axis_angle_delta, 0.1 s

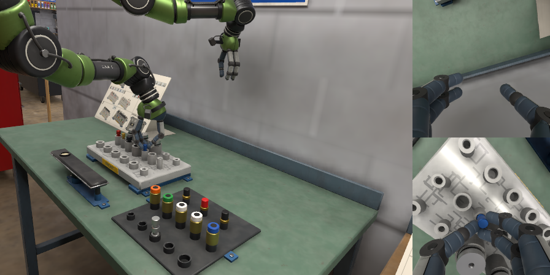R 447 140 90, -13 -7 -99, -98 14 12, 2, tips 0 -11 145, 12 15 148, -12 1 144. L 744 302 312, 0 0 -100, -17 99 0, 53, tips 0 36 146, 12 -34 147, -12 -34 147. Base. Camera 400 -798 440, 24 92 -32, 97 -23 9

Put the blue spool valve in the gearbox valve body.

right position: 0.0 0.0 -0.1; gripper: 0.8; thumb: 0.0 -0.4 0.0; index: 0.0 0.2 -0.1; middle: 0.0 0.5 0.0
left position: 0.0 0.0 0.0; rotation: 0.28 -0.12 -0.95 0.1; gripper: 5.4; thumb: 0.0 0.1 0.0; index: 0.0 0.0 0.0; middle: 0.0 -0.1 0.0
base: 0.0 0.0 0.0
